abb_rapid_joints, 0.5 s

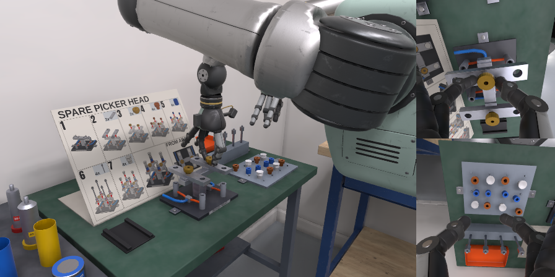R joints 132 50 -132 120 -71 18 55, 463 -295 176, 1 0 -100, -14 99 0, 42, tips 0 -32 145, 23 102 130, 0 29 146, -23 102 130. L joints 106 7 -109 95 -72 14 166, 495 -19 116, 1 0 -100, -98 21 -1, 24, tips 0 22 145, 23 -98 133, 0 -20 147, -23 -103 129. Torso joints 761. Base. Camera -47 613 463, 62 -71 -33, -75 -66 2
T_ROB_R: MoveAbsJ [132.4,50.5,-132.2,119.6,-71.0,18.0,54.7], vmax, fine, tool0;
T_ROB_R: g_MoveTo 42.4;
T_ROB_R: Set_thumb [0.0,-31.5,144.6];
T_ROB_R: Set_index [23.0,101.6,130.2];
T_ROB_R: Set_middle [0.0,28.6,146.2];
T_ROB_R: Set_ring [-23.0,101.6,130.2];
T_ROB_L: MoveAbsJ [105.9,6.7,-108.6,94.7,-71.9,13.9,165.7], vmax, fine, tool0;
T_ROB_L: g_MoveTo 24.3;
T_ROB_L: Set_thumb [0.0,22.1,145.4];
T_ROB_L: Set_index [23.0,-97.7,133.4];
T_ROB_L: Set_middle [0.0,-19.9,146.7];
T_ROB_L: Set_ring [-23.0,-102.6,129.1];
Set_torso [761.0];
Set_base [0.0,0.0,0.0];

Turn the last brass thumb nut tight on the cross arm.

T_ROB_R: MoveAbsJ [132.5,50.4,-132.2,119.6,-71.0,18.1,54.8], vmax, fine, tool0;
T_ROB_R: g_MoveTo 42.6;
T_ROB_R: Set_thumb [0.0,-31.1,144.5];
T_ROB_R: Set_index [23.0,103.3,129.3];
T_ROB_R: Set_middle [0.0,28.1,146.5];
T_ROB_R: Set_ring [-23.0,103.3,129.3];
T_ROB_L: MoveAbsJ [112.2,4.6,-116.8,96.5,-62.5,19.0,111.9], vmax, fine, tool0;
T_ROB_L: g_MoveTo 6.5;
T_ROB_L: Set_thumb [0.0,12.6,141.6];
T_ROB_L: Set_index [23.0,-90.2,138.3];
T_ROB_L: Set_middle [0.0,-8.0,142.0];
T_ROB_L: Set_ring [-23.0,-92.1,138.0];
Set_base [0.0,-0.1,0.0];
